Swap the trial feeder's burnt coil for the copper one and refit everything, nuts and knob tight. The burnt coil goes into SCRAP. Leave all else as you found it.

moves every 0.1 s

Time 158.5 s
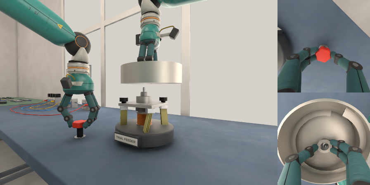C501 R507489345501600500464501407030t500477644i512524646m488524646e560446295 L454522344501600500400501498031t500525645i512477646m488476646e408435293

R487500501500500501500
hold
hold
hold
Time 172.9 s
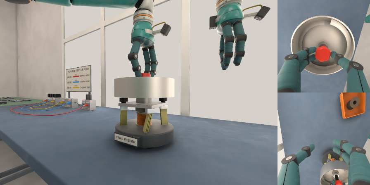C501 R562479338501600500464500407049t500467646i512532646m488532646e603441279 L503485344500600501446500416037t500527645i512473647m488473646e442445306

L501500500500452500500t500505500i500495500m500495500
L501500500500442500500m500498500e500493497
L501500500500440500500i500498500m500499500
L501499500499439500500
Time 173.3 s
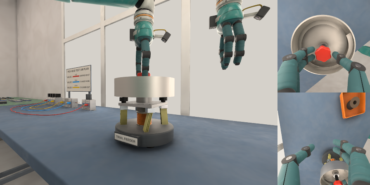C501 R562479338501600500464500407049t500467646i512532646m488532646e603441279 L503485344499600501520501402046t500531645i512468647m488469646e442443305

L501499500500439500500
L501500501500439500500e501493497
L500500501500440500500
L500500501500440500500
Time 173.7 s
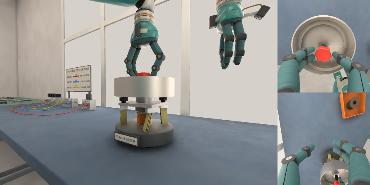C501 R562479338501600500464500407049t500467646i512532646m488532646e603441279 L504485345499600500589501455046t500532645i512468647m488469646e443440304

L500500501500440500500
L500500501500439500500e501493497
L500500500500439500500
L500500500500439500500
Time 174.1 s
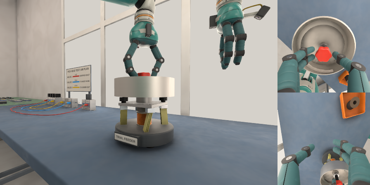C501 R562479338501600500464500407049t500467646i512532646m488532646e603441279 L504485345499600500595501531046t500532645i512468647m488469646e443437303

L500500500499440500500e501492496
L500499501500440500500
L500500501500440500500
L499501500500440500500
